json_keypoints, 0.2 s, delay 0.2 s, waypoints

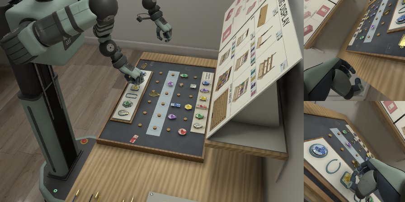R 363 31 52, 0 0 -100, 100 -4 0, 0, tips 15 33 88, 17 44 89, 6 36 56, -8 34 50. L 410 376 82, 0 1 -100, -92 38 0, 7, tips 15 -25 91, 15 -54 92, 5 -36 63, -8 -34 55. Base. Camera 705 -895 805, -21 73 -65, 97 26 -3
{"right": {"points": [363.6, 30.6, 172.4, 353.4, 31.1, 52.4, 373.4, 30.4, 52.4], "thumb": [14.8, 33.1, 87.9], "index": [16.6, 44.1, 88.7], "middle": [5.7, 36.4, 55.9], "ring": [-8.2, 33.8, 49.9]}, "left": {"points": [409.8, 375.6, 202.4, 396.9, 381.5, 82.5, 422.3, 371.0, 82.4], "thumb": [14.7, -25.0, 90.6], "index": [14.5, -54.0, 91.9], "middle": [5.5, -36.1, 62.7], "ring": [-8.4, -33.5, 55.3]}, "base": [0.0, 0.0, 0.000]}

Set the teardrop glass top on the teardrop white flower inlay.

{"right": {"points": [361.5, 30.1, 185.5, 347.8, 30.6, 65.5, 375.0, 29.6, 65.5], "thumb": [14.8, 24.7, 90.8], "index": [15.2, 54.1, 91.5], "middle": [5.2, 35.8, 61.4], "ring": [-8.2, 33.6, 55.9]}, "left": {"points": [407.4, 375.1, 203.0, 395.0, 381.1, 83.0, 420.6, 370.6, 83.0], "thumb": [14.3, -24.5, 91.0], "index": [14.4, -54.0, 91.9], "middle": [5.5, -36.2, 62.8], "ring": [-8.4, -33.5, 55.4]}, "base": [-0.3, 0.1, 0.000]}
